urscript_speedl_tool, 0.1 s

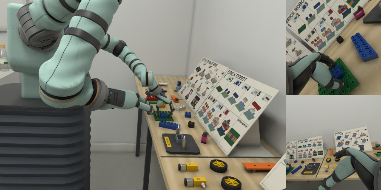R -20 199 582, 13 54 83, 99 0 -15, 81, tips 13 -10 103, 18 89 104, 3 90 105. L 137 440 1193, 0 100 1, -100 0 -7, 46, tips 13 -9 104, 18 -69 105, 4 -68 105. Base. Camera 464, 2 28 96, 100 -7 0

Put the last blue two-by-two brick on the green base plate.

speedl(in_tool([0.000, 0.000, 0.000, 0.00, 0.00, 0.00]), a=5) # right
rq_move(0) # right
set_thumb([0.000, 0.000, 0.000]) # right
set_index([0.000, 0.000, 0.000]) # right
set_middle([0.000, 0.000, 0.000]) # right
speedl(in_tool([0.001, -0.001, -0.063, 0.00, 0.00, 0.00]), a=5) # left
rq_move(110) # left
set_thumb([0.000, 0.000, 0.000]) # left
set_index([0.000, 0.000, 0.000]) # left
set_middle([0.000, 0.000, 0.000]) # left
set_base([0.000, 0.000, 0.00])
